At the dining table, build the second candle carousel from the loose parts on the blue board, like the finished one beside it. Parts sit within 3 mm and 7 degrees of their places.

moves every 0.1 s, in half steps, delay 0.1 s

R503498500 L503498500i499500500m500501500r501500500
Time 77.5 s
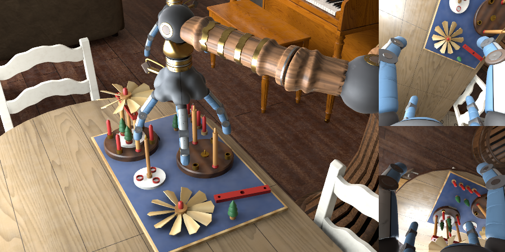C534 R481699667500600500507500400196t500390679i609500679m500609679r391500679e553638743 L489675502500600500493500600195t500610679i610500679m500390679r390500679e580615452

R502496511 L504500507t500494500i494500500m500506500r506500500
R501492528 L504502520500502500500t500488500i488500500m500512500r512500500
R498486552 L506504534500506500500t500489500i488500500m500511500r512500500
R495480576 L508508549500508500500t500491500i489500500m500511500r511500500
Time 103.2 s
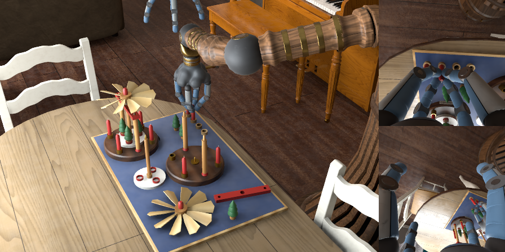C534 R477686717500600500507500400196t500390679i609500679m500609679r391500679e572629760 L494743642500600500596500473008t500513679i514500679m500485679r486500679e532646547

L500436494
L499416490e492458488
L496406477e491448478
L494404463499498499500e493450471
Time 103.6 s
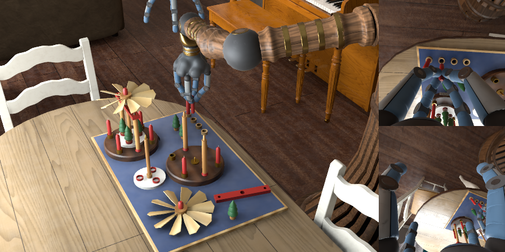C534 R477686717500600500507500400196t500390679i609500679m500609679r391500679e572629760 L494731641499600500596501473008t500513679i514500679m500485679r486500679e531639544

L489412448499496499500e499458456
L484420434500494500500e501460446
L481432421500494500500e504468441
L478440415499494499500e508474440
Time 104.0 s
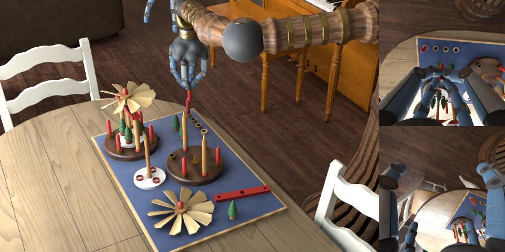C534 R477686717500600500507500400196t500390679i609500679m500609679r391500679e572629760 L491712630499600500597501476008t500513679i514500679m500485679r486500679e530628533

L479450412500492497500e511474437
L476456409500492500500
L476466404499492499500
L476474401499492499500e519492437
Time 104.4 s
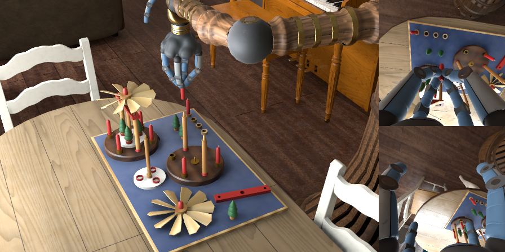C534 R477686717500600500507500400196t500390679i609500679m500609679r391500679e572629760 L486700611499600501598501481008t500513679i514500679m500485679r486500679e533622517

L476494401500492500500e521496439
L478514405500492500500e520508447
L480544417500494500500e518526457
L483568432499494501500e515536471
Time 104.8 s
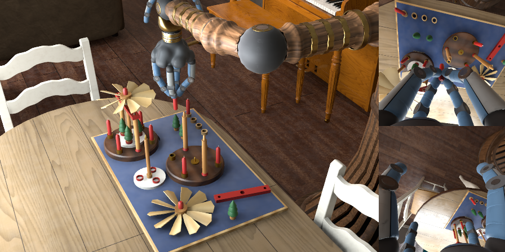C534 R477686717500600500507500400196t500390679i609500679m500609679r391500679e572629760 L480699590500600501599500487008t500513679i514500679m500485679r486500679e538622502

L489588451e509548486
L492590470500498500500e506548498
L500592482
L502580490
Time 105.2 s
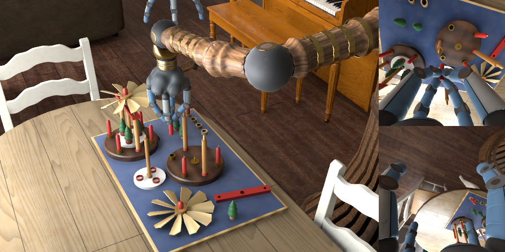C534 R477686717500600500507500400196t500390679i609500679m500609679r391500679e572629760 L477717579500600501599500490008t500513679i514500679m500485679r486500679e541631497

L502560496
L503538497
L501516499
hold
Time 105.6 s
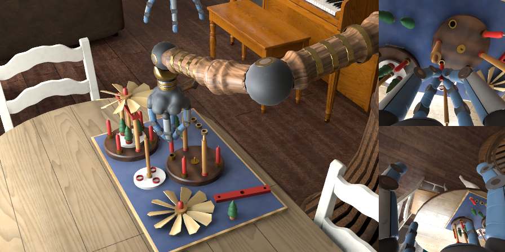C534 R477686717500600500507500400196t500390679i609500679m500609679r391500679e572629760 L476731578500600500600500490008t500513679i514500679m500485679r486500679e542639498

hold
L501502499
L501508499e497502508
L503512497
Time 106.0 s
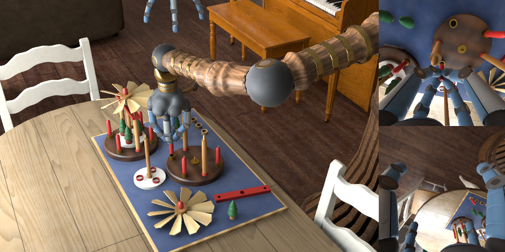C534 R477686717500600500507500400196t500390679i609500679m500609679r391500679e572629760 L476732578500600500600500490008t500513679i514500679m500485679r486500679e542640498

L503512497
L503514497
L501514499
L501516499
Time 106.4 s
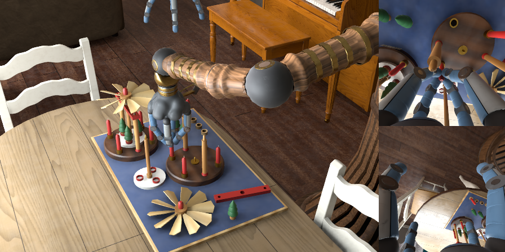C534 R477686717500600500507500400196t500390679i609500679m500609679r391500679e572629760 L476736578500600500600500490008t500513679i514500679m500485679r486500679e542641498

L501514499
L503508500
hold
hold
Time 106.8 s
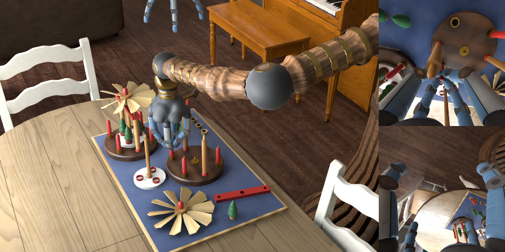C534 R477686717500600500507500400196t500390679i609500679m500609679r391500679e572629760 L476738578500600500600500490008t500513679i514500679m500485679r486500679e542643499

Lm501514492
Lt500494497i491500495m501511494r509500495
Lt500498499i497500498m500504498r503500498
Lt500501500i501500500m500499500r499500500
Lt500501500i501500500m500499500r499500500
Lt500502500i502500500m500498500r498500500
Lt500502500i502500500m500498500r498500500
Lt500506500i506500500m500494500r494500500
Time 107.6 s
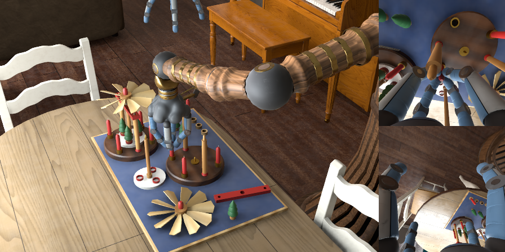C534 R477686717500600500507500400196t500390679i609500679m500609679r391500679e572629760 L476738578500600500600500490013t500516679i516500679m500483680r484500679e542643499

Lt500511500i510500500m500490500r490500500
Lt500512500i512500500m500488500r488500500
Lm500491500
hold
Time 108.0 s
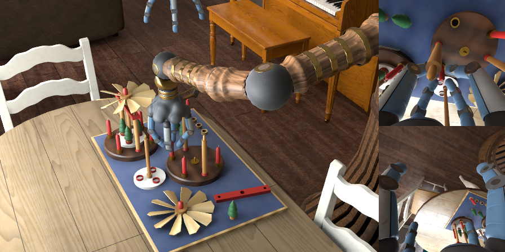C534 R477686717500600500507500400196t500390679i609500679m500609679r391500679e572629760 L476738578500600500600500490034t500527679i526500679m500473679r474500679e542643499

hold
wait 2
L503496497
L503480497
L501458499e494478502
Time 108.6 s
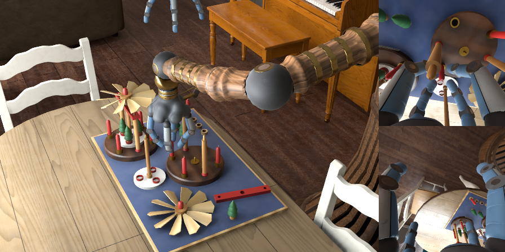C534 R477686717500600500507500400196t500390679i609500679m500609679r391500679e572629760 L476738578500600500600500490039t500529679i529500679m500470679r470500679e542643499

L501432499e495462497
L501410499e495450494
L504396502
L505392509500502500500
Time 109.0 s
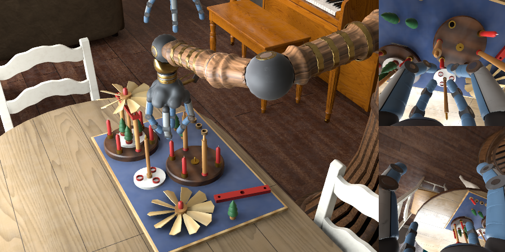C534 R477686717500600500507500400196t500390679i609500679m500609679r391500679e572629760 L476721578499600501600501490039t500529679i529500679m500470679r470500679e541635497

L507404529500506500500e486456520
L511420552499510499500e478456541
L515452577499512499500e474476558
L517482595500516500500e472494570
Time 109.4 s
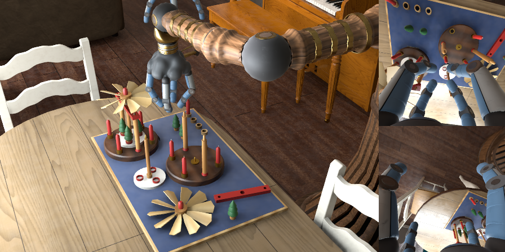C534 R477686717500600500507500400196t500390679i609500679m500609679r391500679e572629760 L478702586499600500599501485039t500529679i529500679m500470679r470500679e539624499

L519508600500518500500e472510578
L521522599500518500500e473522585
L522528601500516500500e478524586
L519530600500516500500e482518588
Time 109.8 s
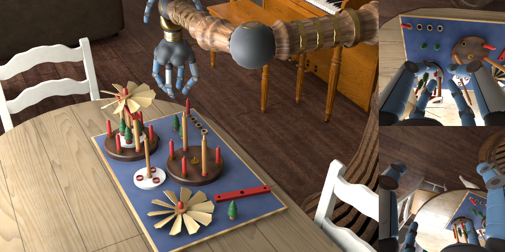C534 R477686717500600500507500400196t500390679i609500679m500609679r391500679e572629760 L482705609500600500596500472039t500529679i529500679m500470679r470500679e533624515

L519530600501518501500e484520591
L521530602501518501500e488524596
L522534601501518501500e493526597
L519538598501516501500e498526595
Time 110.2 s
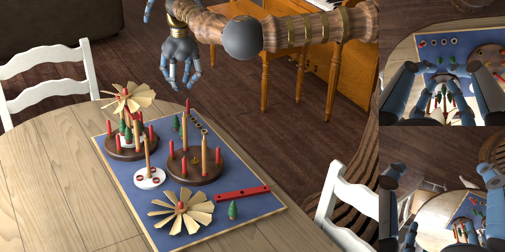C534 R477686717500600500507500400196t500390679i609500679m500609679r391500679e572629760 L486712632500600499591499459039t500529679i529500679m500470679r470500679e530628535

L517548589501516501500e504534590
L516558576501514501500e507536584
L510570547501508501500e510542560
L506574519e510544536
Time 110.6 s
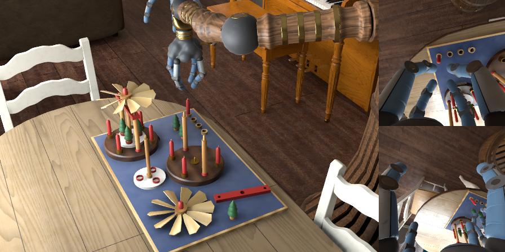C534 R477686717500600500507500400196t500390679i609500679m500609679r391500679e572629760 L489724651500600499586499450039t500529679i529500679m500470679r470500679e530634555

L504560502
L502538496
L500518497
hold
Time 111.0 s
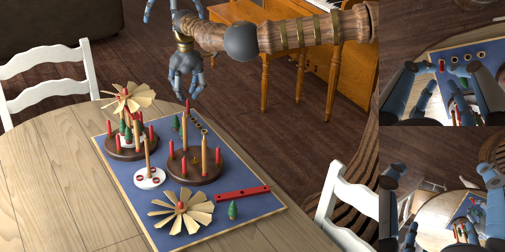C534 R477686717500600500507500400196t500390679i609500679m500609679r391500679e572629760 L489736652500600500586500449039t500529679i529500679m500470679r470500679e532641559

hold
hold
L503514497t500496500i496500500m500504500r503500500
L503530497t500494500i494500500m500506500r505500500
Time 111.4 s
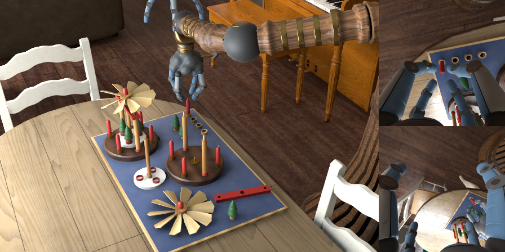C534 R477686717500600500507500400196t500390679i609500679m500609679r391500679e572629760 L489736652500600500586500449039t500529679i529500679m500470679r470500679e532642559

L503534497t500494500m500506500r506500500
L501526499t500494499i494500499m500507499r506500499
L503514497t500494499i494500499m500507499r506500499
L503502497t500494500i494500500m500506500r505500500
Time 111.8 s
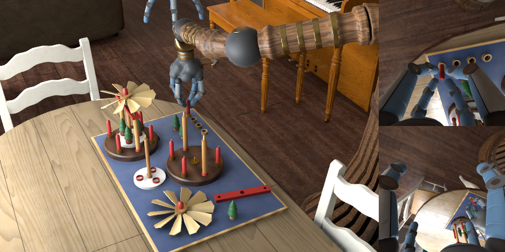C534 R477686717500600500507500400196t500390679i609500679m500609679r391500679e572629760 L489743652500600500586500449024t500521679i523500679m500477679r477500679e533646560

Lt500495500i495500500m500505500r504500500
Lt500495500i495500500m500506500r505500500
Lt500495500i494500500m500506500r505500500
Lt500495500i494500500m500506500r505500500
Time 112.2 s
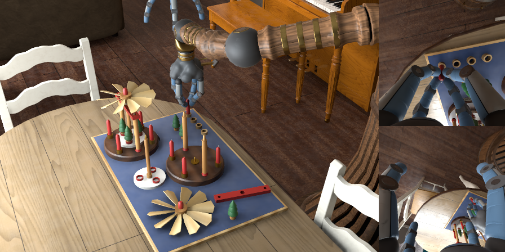C534 R477686717500600500507500400196t500390679i609500679m500609679r391500679e572629760 L489743652500600500586500449012t500515679i517500679m500483680r482500679e533647560

Lt500500499i494500500m500501499r505500500
Lt500497498i497500498m500505497r502500499
Lt500494497i493500495m500509495r506500496
Lt500491496i489499493m500514493r510500494
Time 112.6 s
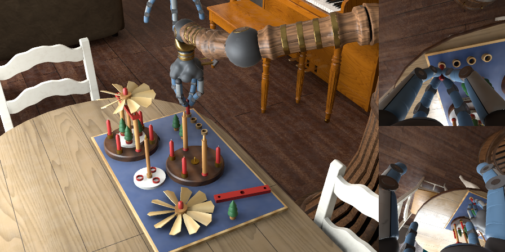C534 R477686717500600500507500400196t500390679i609500679m500609679r391500679e572629760 L489743652500600500586500449010t500514679i514501680m500484680r484500680e533646560

L501496499t500490495i486499492m500516492r513500493
L503480497e497488505
L504460496m500515492e495476497
L507440486500502500500t500492496i488500494m500514493r511500494e493470483
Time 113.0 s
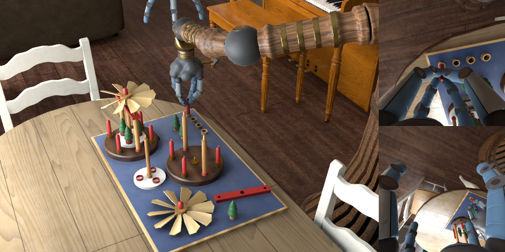C534 R477686717500600500507500400196t500390679i609500679m500609679r391500679e572629760 L489741652500600500586500449008t500513679i514500679m500485680r485500679e533645560

L508428469t500493496i491499495m500511494r508500495e491468465
L513432443500502500500i490499495m500512494r509500495e491470436
L521444418t500492496i489499494m500513493r510500495e493470416
L524456404500504497500t500491495i488499493m500514492r511500494e499478405
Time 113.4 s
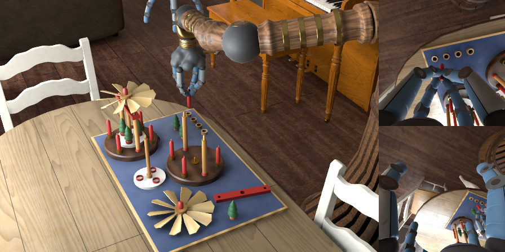C534 R477686717500600500507500400196t500390679i609500679m500609679r391500679e572629760 L491727643499600500585501448008t500513679i514500679m500485680r485500679e531638549

L526464400500506497500i487499492m500515491r512500493e505480403
L528472398i487499493m500515492e510484403
L526476397499504499500e516488406
L526480394499504499500e521490406
